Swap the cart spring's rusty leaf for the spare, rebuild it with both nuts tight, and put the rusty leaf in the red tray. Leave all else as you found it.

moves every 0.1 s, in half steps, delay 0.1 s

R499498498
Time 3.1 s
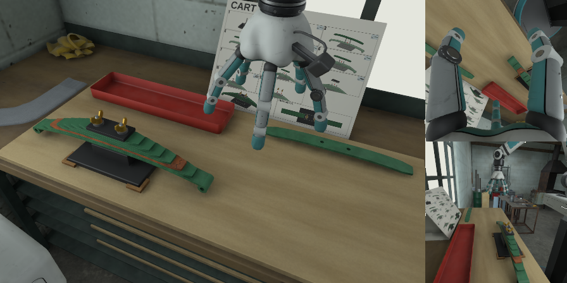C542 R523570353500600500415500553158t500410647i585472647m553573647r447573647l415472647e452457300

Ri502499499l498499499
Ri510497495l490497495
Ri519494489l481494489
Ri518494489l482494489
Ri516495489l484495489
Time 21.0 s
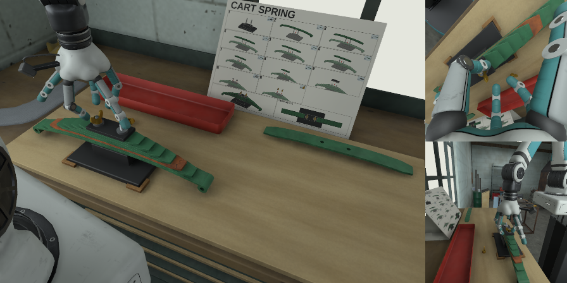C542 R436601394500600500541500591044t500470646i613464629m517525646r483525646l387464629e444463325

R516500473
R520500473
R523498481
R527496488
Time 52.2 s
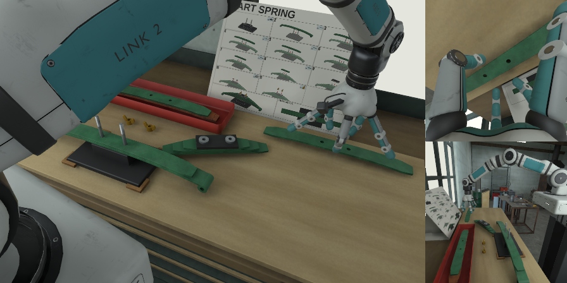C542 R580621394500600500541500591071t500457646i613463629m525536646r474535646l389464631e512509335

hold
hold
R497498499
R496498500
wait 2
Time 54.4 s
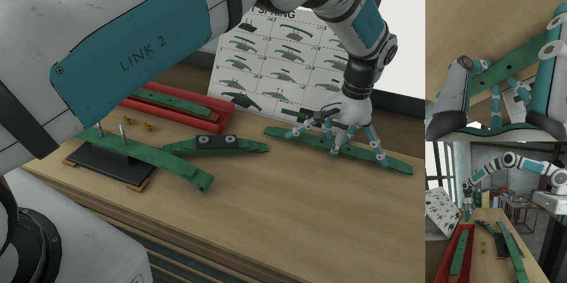C542 R580627394500600500541500591042t500469647i613463629m516523647r484522647l389464631e513513336

Rm497496500r503495500
Rm497496500r504495500
Rm497495500r500499500
Rt500509497i499500501m497495497r504494496l500500499
Rt500516493i496501503m494490494r507489493l502501502
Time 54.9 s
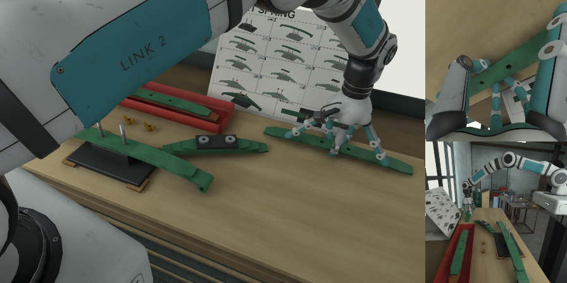C542 R580627395500600500541500591037t500469647i613463629m514520647r486520647l389464631e513513336

Rt500522489i493502506m491486490r511484490l505502504
Ri494502505r509485491l506502505
Rt500520490i494502505r508484491l506502505
R499494498i494502505m494486493l506502505
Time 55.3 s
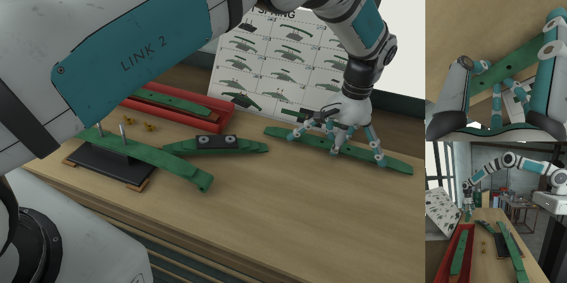C542 R580627394500600500541500591033t500471646i606465635m511519645r488519646l395466636e513513336

R499482498i494502505r506484492l505501504
R497466497i494502504m495485493
R484452497501502497500i497501502
R464446496
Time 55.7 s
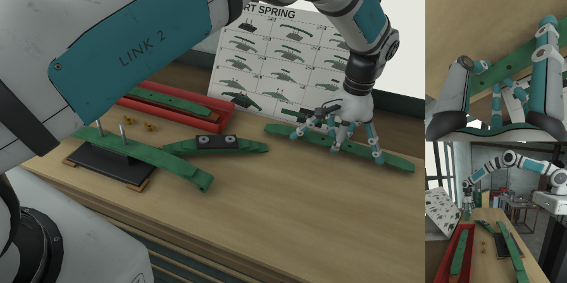C542 R578622394500600500541500591033t500471646i599468641m511519646r488519646l401468641e511508335

R434450495500500500500i497501501m496485492r505483491
R405456492
R384460492i497501502
R378456492i495502503m496485493r505483492
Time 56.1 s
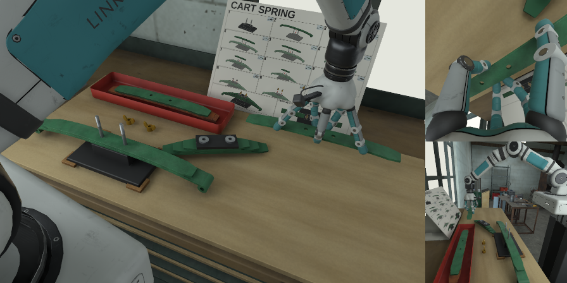C542 R560614393501600501541499591033t500471646i596469642m512519646r488519646l402468641e501491333

R375456491
R377456490i497501501m497485493
R378456492i498501501r505483491
R378456492
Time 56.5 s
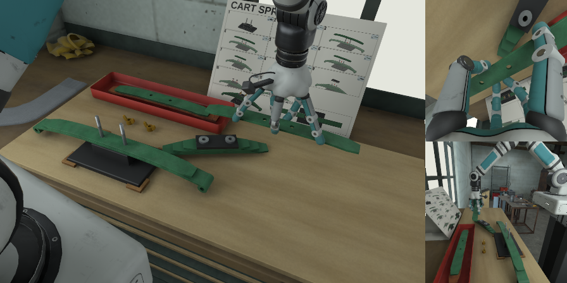C542 R534605391501600501541499591033t500471646i592469644m512519646r488519646l402467641e486476329

R377456490i497502501m497484492r504483491
R377456490
R377456490
R377456490
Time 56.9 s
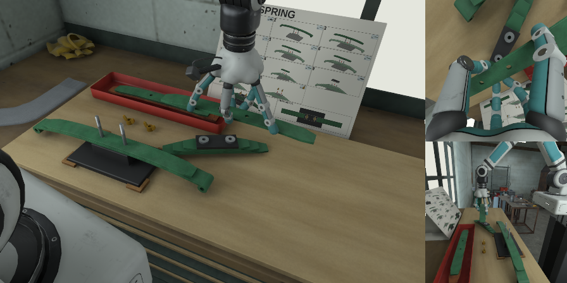C542 R508597389501600501541499591033t500471646i590470644m512519646r488518646l402467641e472465323

R375460491m498484492r504482491
R375468491
R375476491
R373484491m499484493r503482492
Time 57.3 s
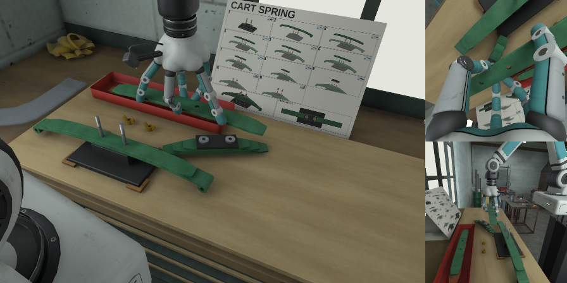C542 R481591388501600501541499591033t500470647i590470644m512519645r487518646l402467641e459459316

R371490490
R375494491
R390494492
R411498495
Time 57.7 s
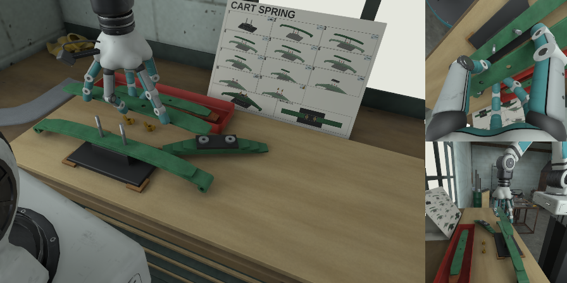C542 R455591386501600500541499591033t500470647i590470644m512518646r487518647l402467641e451457312

R444514497m500484493
R473530497
R493530498
R500518500
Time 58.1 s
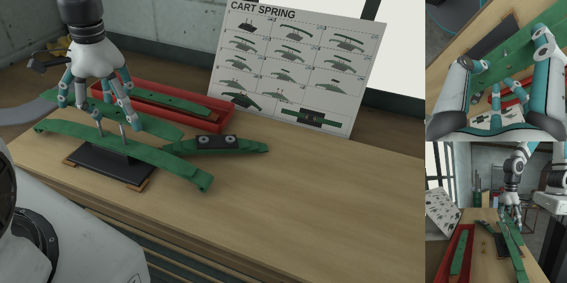C542 R447596385501600500541500591033t500470647i590470644m512518646r487518647l402467641e448458316

R501506497
Rt500521490m501484494r502483492
hold
hold
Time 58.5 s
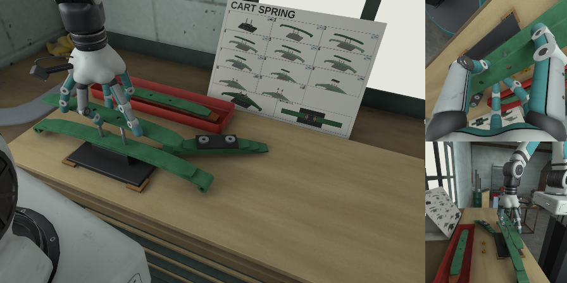C542 R447598385500600500541500591033t500470647i590470644m512518646r487518647l402467641e448459317

hold
hold
R501494497
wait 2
R501498497500498500500m502483493
R501502497500496500500
R501504497
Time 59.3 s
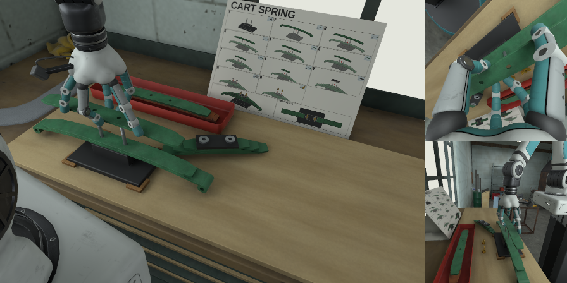C542 R447598385500600500540500592033t500470647i590469644m513518646r487518646l402467641e448459318

R501506497
R501506497
R501506497
R501504497
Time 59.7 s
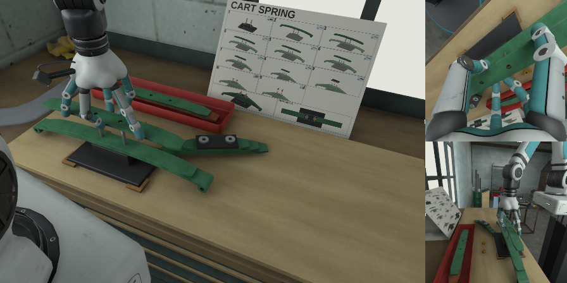C542 R447601385500600500540500592033t500470647i590469644m513518646r487518646l402467641e448460320

R500502496t500522489m502484494r501483492
hold
hold
hold
R501508497
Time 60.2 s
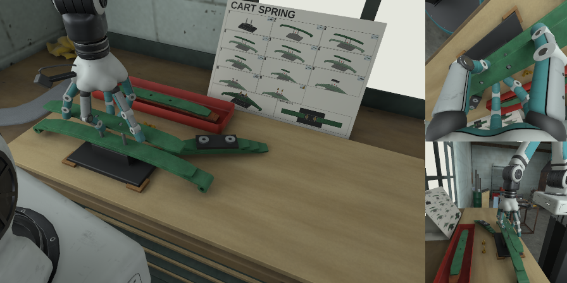C542 R447602385500600500540500592034t500470647i590469644m513518646r487518646l402467641e448460320

R499520496
R497522497
R496516495
R505510496
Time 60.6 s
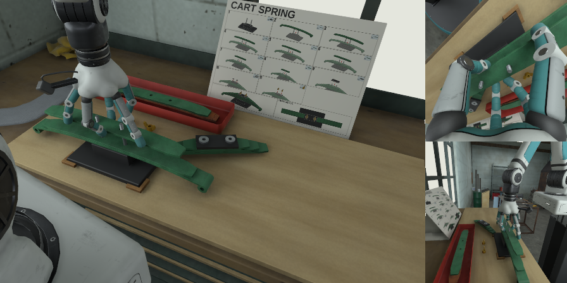C542 R446606385500600500540500592034t500470647i590469644m513518646r487518647l402467641e448462324

R510504498t500522488m503483493r500482492
R504502499
R497504497
R499512496
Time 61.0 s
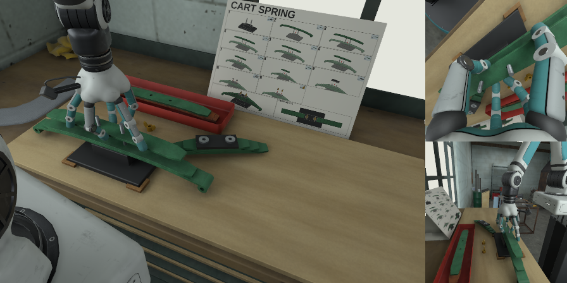C542 R447609385500600500540500592034t500470647i590469644m513518646r487518646l402467641e448463326

R501518497
R501522497
R501522497
R501512497
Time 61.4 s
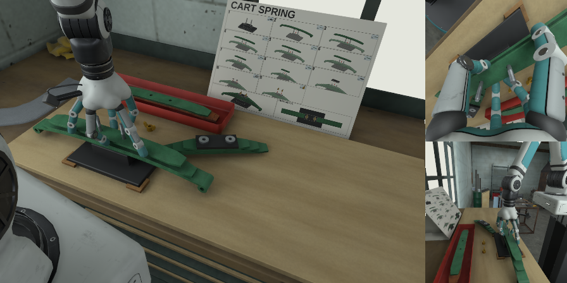C542 R447614385500600500540500592034t500470647i590469644m513518646r487518646l402467641e448466330

R501500497
hold
hold
hold
R501498497t500517492i499501501m499490496r503490495l498500499
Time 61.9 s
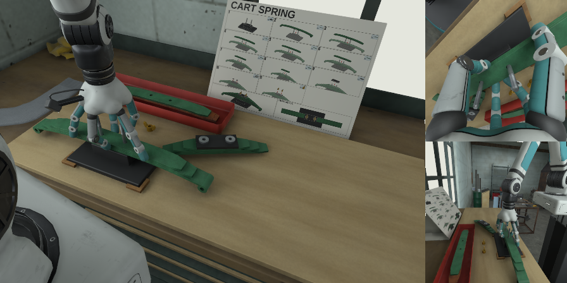C542 R447615385500600500540500592034t500470647i590469644m513518646r487518646l402467641e448466330

Rt500506498m501496499r500495499l499500500
Rt500499500i499500500m501500500r499500500
Ri500500499m501500500r499500500l501500501
Rt500499500i500501500m501500500
R500494496i500501500m501500500r499500500
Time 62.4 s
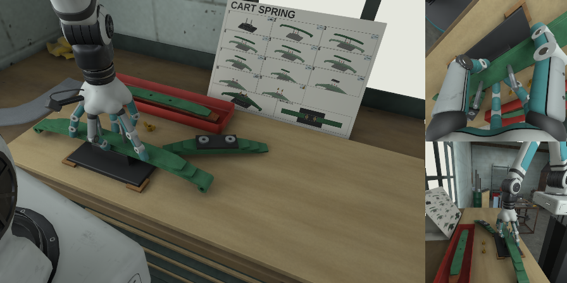C542 R447615385500600500540500592037t500467647i590469643m514520646r486519647l402467641e448466331

R500482496t500498499m503502499r497502499
R500470500t500494499i508499496m507507499r494507499l495499497
R505458513t500491500i514496492m509512500r490513499l492498494
R512456532t500489500i513497492m509512500r491513500
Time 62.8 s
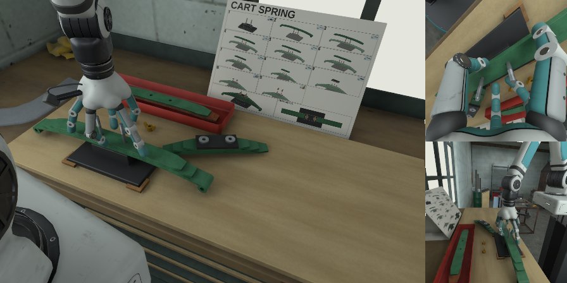C542 R447610387500600500540500592051t500462646i597468641m519525646r481525646l399466639e448464327

R524472559i513496491m506510501r493510501l490498492
R531490584t500496500i510497492l491498492
R539498605t500499500i508498494l493498494
R542500614t500501500m501501500r500501500
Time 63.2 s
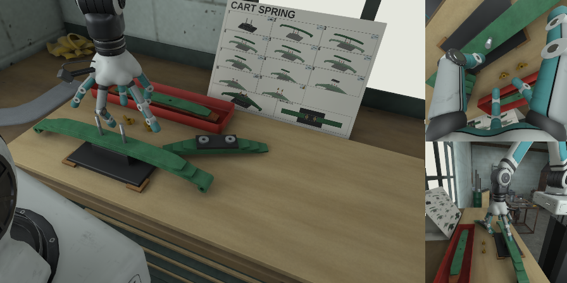C542 R453606404500600500540500592071t500455646i610464631m525535647r474534647l392465633e451469334

R542508614t500502500l496499496
R542518613
R540534609502502499500l496499496
R537546601l498499498
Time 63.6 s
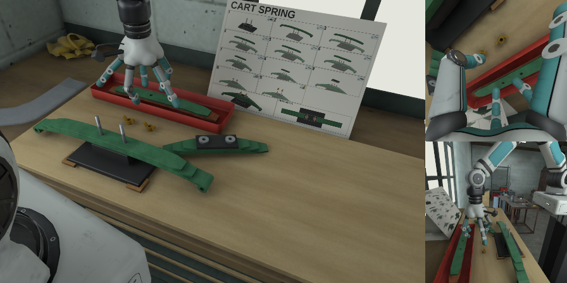C542 R462610429500600499540501592070t500456646i612464629m525535646r475535647l391465633e455484349

R528546577
R519536553
R509518524l496499496
hold
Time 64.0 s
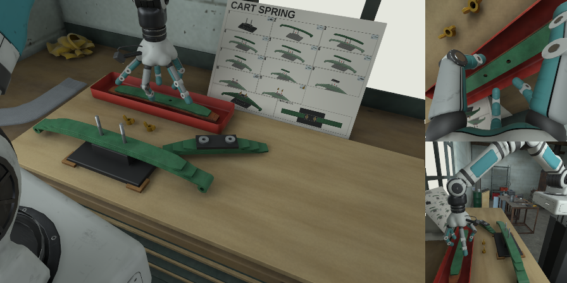C542 R466618441500600499540501591070t500457646i612464629m526535646r475535647l391465633e457497358

R501498497
hold
R501502497t500501500m499499500r501498500
R499512498t500505500m497496500r503496500
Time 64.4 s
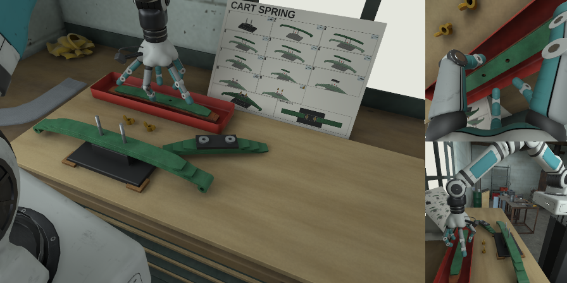C542 R466619441500600500540500591070t500457646i612464629m525535646r475535647l391465632e457497358

R499524496501500502500r503496500
R499526496t500505500m497496500r503496500
R501520497t500505500m497496500r503496500
R501510497t500504500m497497500r503496500
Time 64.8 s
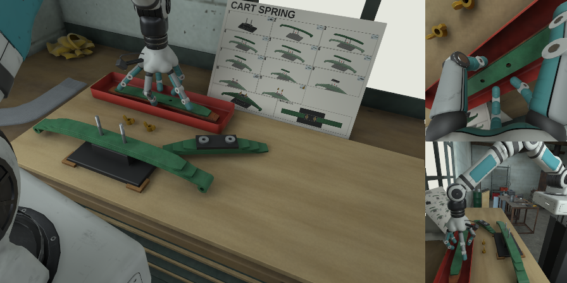C542 R466623441500600500540500591057t500463646i612464629m522529646r478529646l391465632e458500359

Rt500504500m497497500r503497500
Rt500504500m497497500r503497500
Rt500504500m497497500r503497500
R501502497t500504500m497498500r503497500
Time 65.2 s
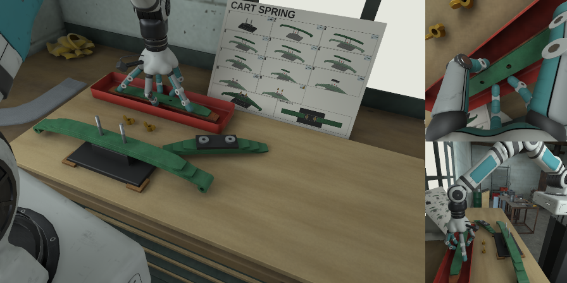C542 R466624441500600501540500591046t500468646i612464629m519524646r481524646l391465632e458500360

Rt500504500m497498500r503497500
Rt500499500m497498500r503497500
Rt500499500m498497501r503497500
Rm498497501r503497500
Rm498497500r503496500
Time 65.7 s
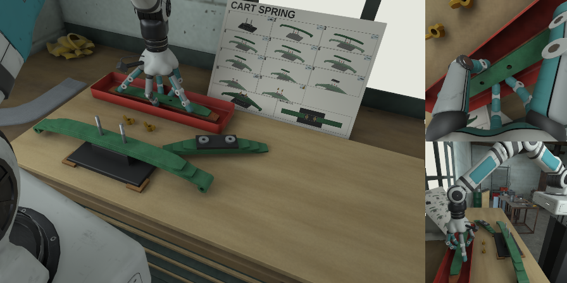C542 R466625441499600500540500591039t500468647i612464629m515521647r485520647l391465632e458500360

Rm497496500r499500500
Rt500501499m499499499r500499499
Rt500509497i498501502m496494497r504494497l498499498
Rt500516493i494502505m493489493r509488493l501500501
Rt500520491m490485491r511485491l504501503
Ri494502505l506502504
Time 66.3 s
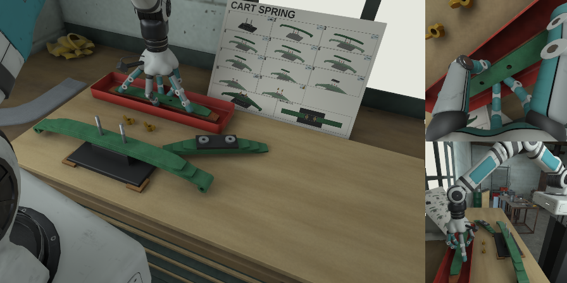C542 R466625441499600500540500591034t500471646i608465633m512519646r488519646l392465634e458500360

Ri494502505m493486492r507485492l506502505
Ri494502505r506485493l506502504
Ri494502504r505485493l506502504
R501494497i494502504m495486493
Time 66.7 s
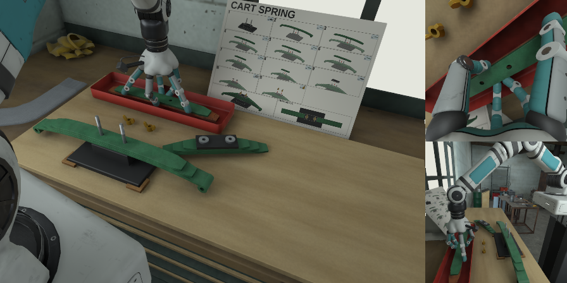C542 R466625441499600500540500591033t500471646i601467639m511519645r489519646l400468640e458500360

R501478497i493502504l506502503
R500458496i493502504r504485492l506502503
R494442485i494502503m496486493l506502503
R490434467i495502503l506502503
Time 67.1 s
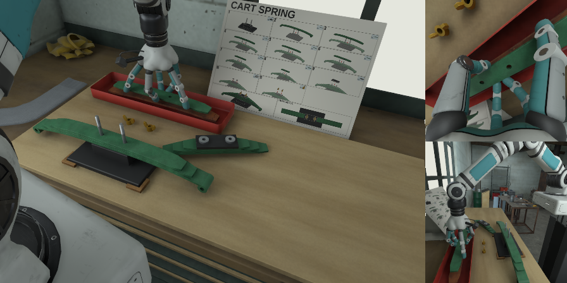C542 R466618440499600500540500591033t500470646i594469643m511519645r489519646l406469642e457496357

R482430445i495502502m496485493r504484492
R475426422
R468424407
R466422402
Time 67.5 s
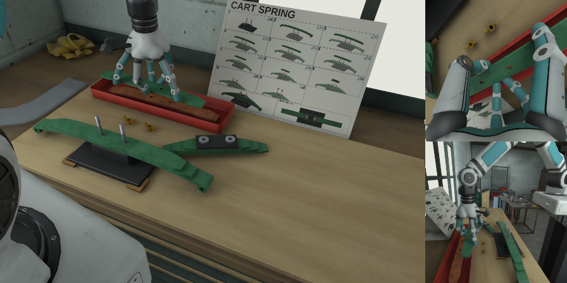C542 R461604426500600501541499591033t500470646i591469644m511519645r488518646l408469644e454478344

R464428398i498502501m497485493r503484492
R465438394
R462458386
R461474384t500520490m498485493
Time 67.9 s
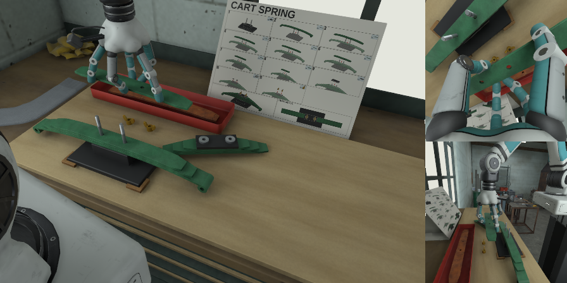C542 R453592403500600501540499591033t500470646i590469644m511519645r488518646l409469644e451463325

R466488397
R472498419
R482516447m499484493r503483492
R490530474
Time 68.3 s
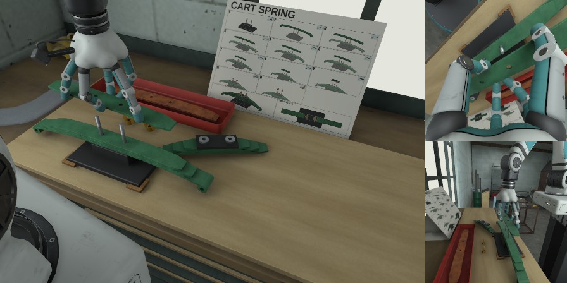C542 R447593386500600501540499591033t500470646i590469644m512518645r488518646l409469644e449457314

R498530490
R501518497
R501506497
Rm500484494r502483492
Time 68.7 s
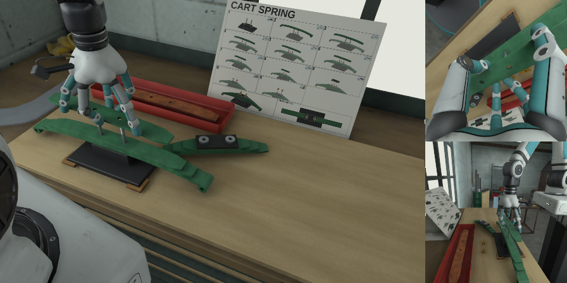C542 R447598385500600500541500591033t500470646i590469644m512518645r488518646l409469644e448459317

hold
hold
R499498498498500494500
R500500500497498491500
R500504500
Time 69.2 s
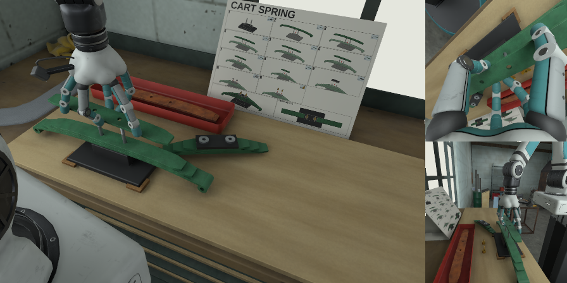C542 R447598385502600499540500592033t500470646i590469644m512518646r488518646l409469644e448459318

R499506498
R500506496502500499500
R501506497m501484494r501483493
R501504497
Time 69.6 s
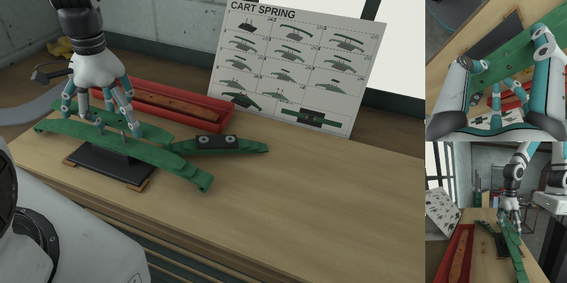C542 R447601385504600499540499592033t500470646i590469644m512518646r488518646l409469644e447460320

R501504497
hold
hold
hold
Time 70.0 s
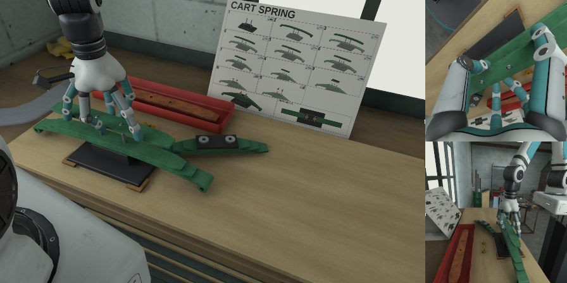C542 R447602385504600499540499592033t500470646i590469644m512518646r488518646l409469644e447460321

R499508496
R499520496
R497522497
R497516497m502484494r500483492
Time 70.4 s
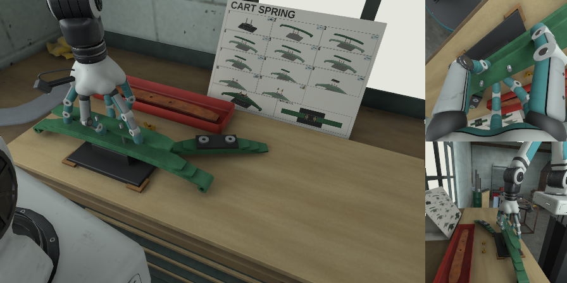C542 R447605385504600499540499592033t500470646i590469644m512518646r488518646l409469644e447462324

R504508499
R508504499
R506504498
R497504497
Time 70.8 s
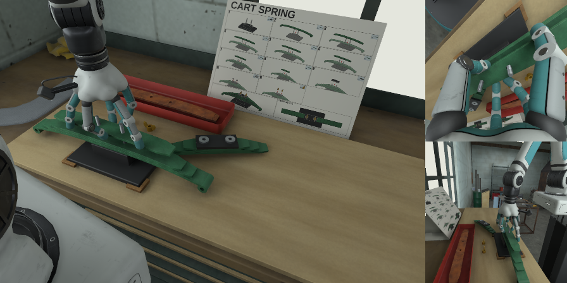C542 R447608385504600499540499592033t500470646i590469644m513518646r488518646l409469644e447463326

R497510497
R501514497
R503516497
R501516497
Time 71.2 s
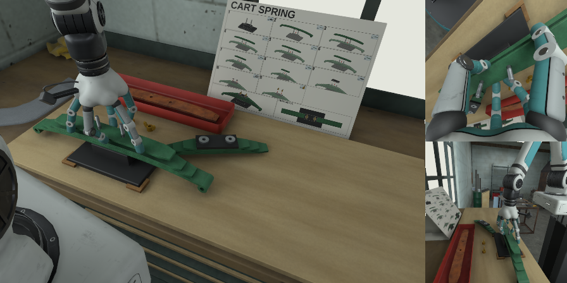C542 R447611385504600499540499592033t500470646i590469644m513518646r488518646l409469644e447465329

hold
hold
R501498497
Rm503484494r499483492
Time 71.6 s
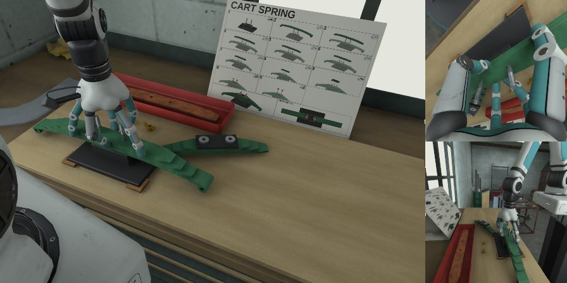C542 R447613385504600499540499592033t500470646i590469644m513518646r487518646l409469644e447466330

R501500497t500515493i499502501m498491496r503490495
R501500497500500500500t500505498i500501500m501496499r500495499l501501500
R501498497t500499500i499500500m501500500r499500500l501500500
Ri499500500m501500500r499500500l499500500
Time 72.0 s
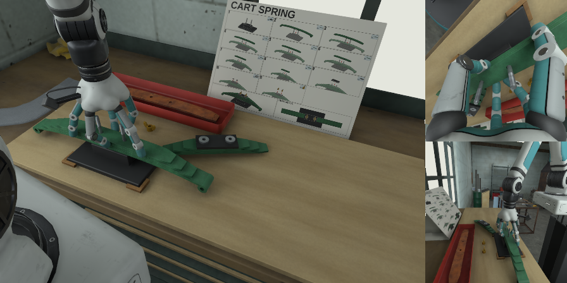C542 R447613385504600499540499592036t500468647i590468644m513520646r487519647l409468643e447466330

Rt500499500i500501500m501500500r499500500l500500501
Ri500501500m501500500r499500500l500501500
R501496497t500498500i502500500m503502500r497502500l499500500
R501482497t500493500i509499496m507508500r493508500l495499497
R499466498t500490500i514498493m510512500r490512500l485497491
R499448496t500490500i515497491m509511500r491512500
